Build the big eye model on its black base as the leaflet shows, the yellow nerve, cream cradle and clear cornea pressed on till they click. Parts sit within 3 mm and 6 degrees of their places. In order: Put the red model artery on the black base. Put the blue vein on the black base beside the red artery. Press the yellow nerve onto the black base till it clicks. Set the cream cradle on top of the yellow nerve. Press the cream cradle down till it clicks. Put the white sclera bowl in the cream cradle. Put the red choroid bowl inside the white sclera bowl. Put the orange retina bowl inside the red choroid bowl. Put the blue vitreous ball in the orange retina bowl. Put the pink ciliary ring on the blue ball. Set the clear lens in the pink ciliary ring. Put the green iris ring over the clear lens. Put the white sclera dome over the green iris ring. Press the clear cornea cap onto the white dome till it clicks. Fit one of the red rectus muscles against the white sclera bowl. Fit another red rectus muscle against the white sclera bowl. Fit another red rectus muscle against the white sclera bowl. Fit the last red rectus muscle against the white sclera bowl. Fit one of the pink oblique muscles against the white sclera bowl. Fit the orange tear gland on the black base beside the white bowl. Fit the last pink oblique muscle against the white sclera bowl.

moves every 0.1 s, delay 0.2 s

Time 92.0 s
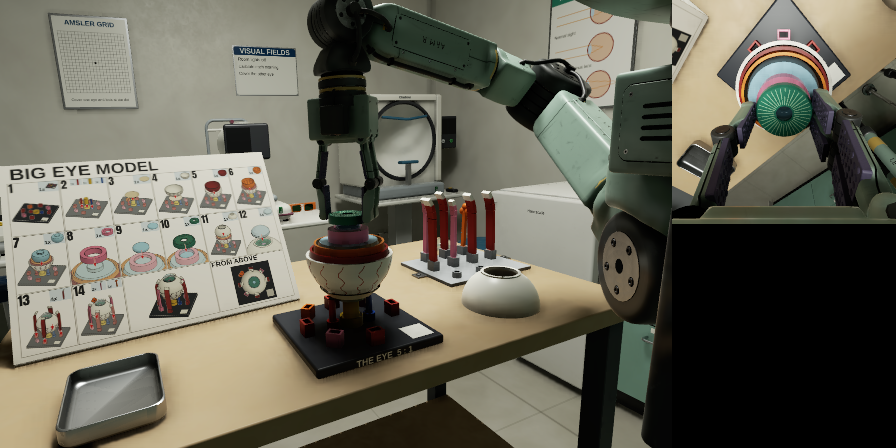C511 R503524397500600501594500466053e584487425

hold
hold
R500500500500500500512
hold
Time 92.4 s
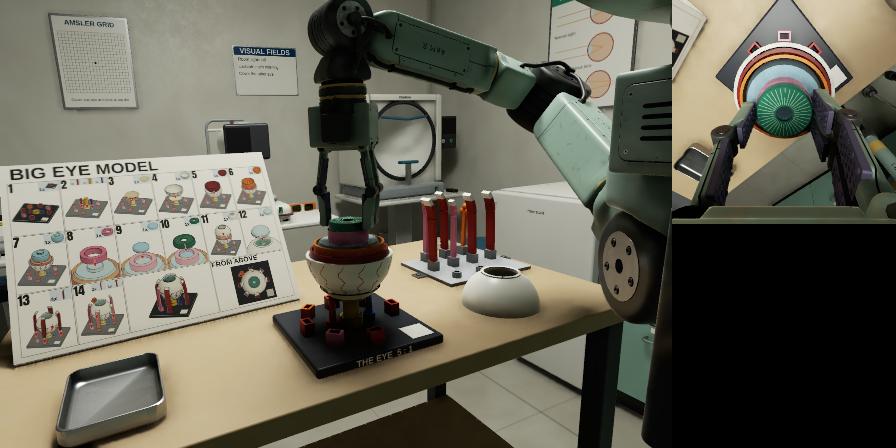C511 R503525397500600501594500466053e585488425

hold
hold
hold
hold
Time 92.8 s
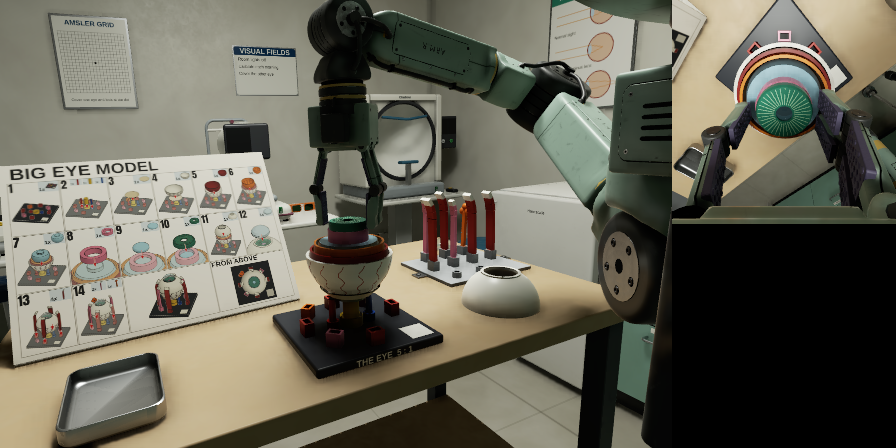C511 R503525397500600501594500466065e585488425

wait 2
R501491500
R503482501
R507481503500501500500
R512487506
R522494510e520506502
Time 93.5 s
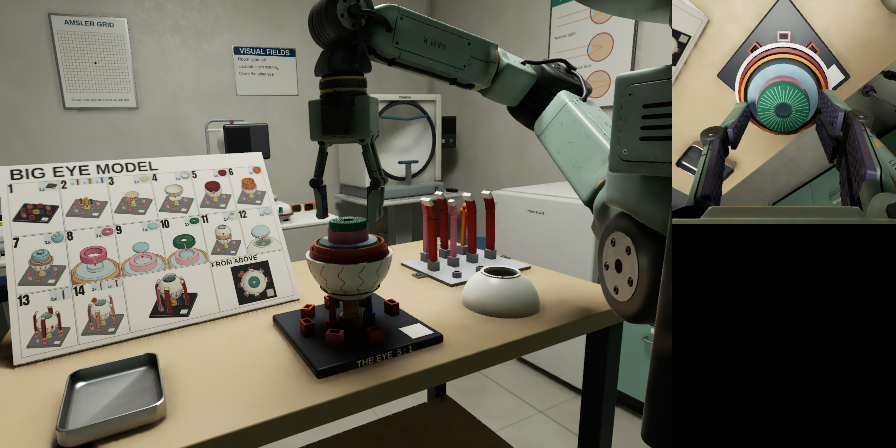C511 R504520397500600501594500466065e586485424

R533499514500500500506e531513504
R545508519e545520505
R554517522e555528503
R559526523e567525493
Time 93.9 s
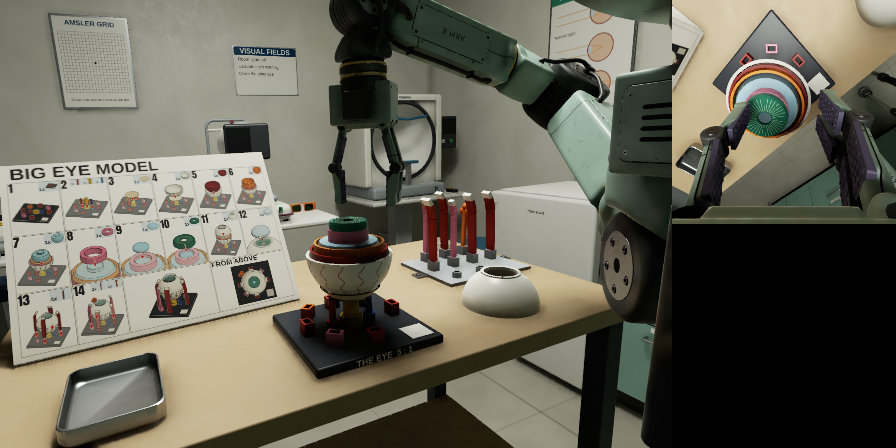C511 R514518401499600501594501465067e598490425

R560530523e571522483
R559532522e572516472
R558533521e570512462
R551531518e559506458
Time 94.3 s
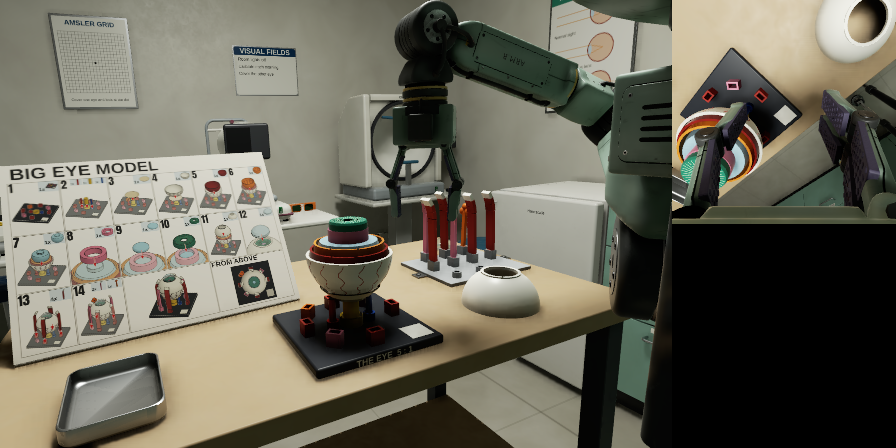C511 R538529409499600501594501465071e626500418

R545528516e548507461
R533522511500499499500e532510473
R523516508e521504479
R516512506e515496480
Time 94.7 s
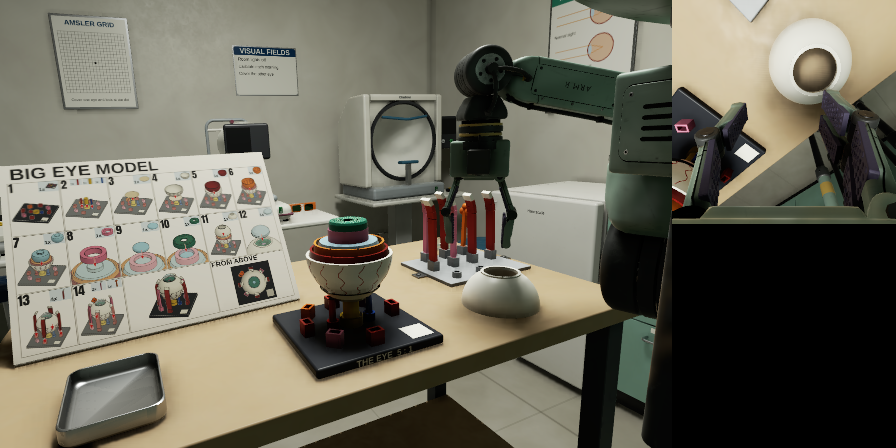C511 R558541416499600501594501465071e646504402

R514510505e512497484
R509507503
hold
hold
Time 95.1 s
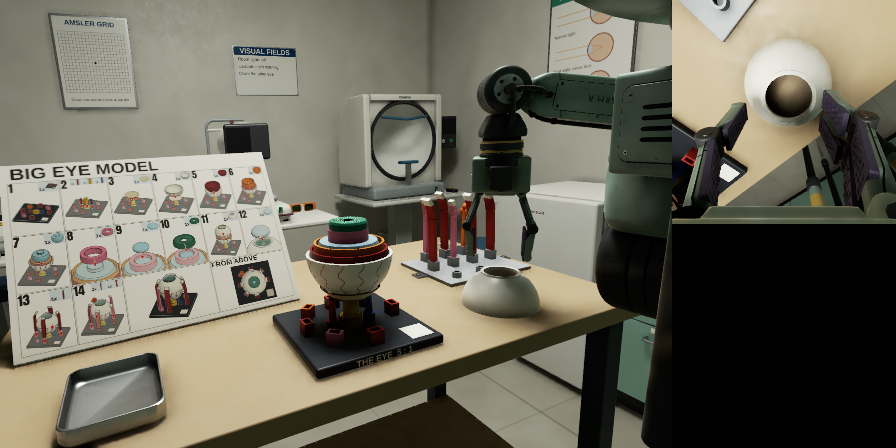C511 R565546418500600501594500466071e651504396

hold
R500507500
R500514500500501500500
R500516500
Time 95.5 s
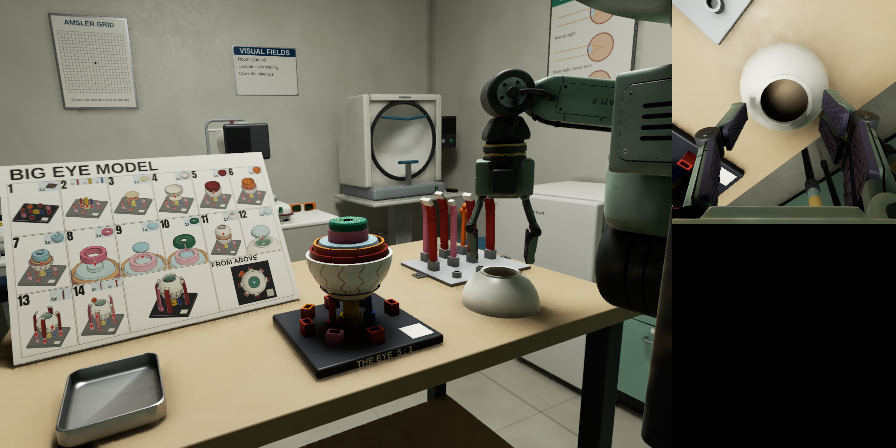C511 R566547418500600501594500466071e651504396

R500513499500500500483
R500507500500500500500
R500503500
hold
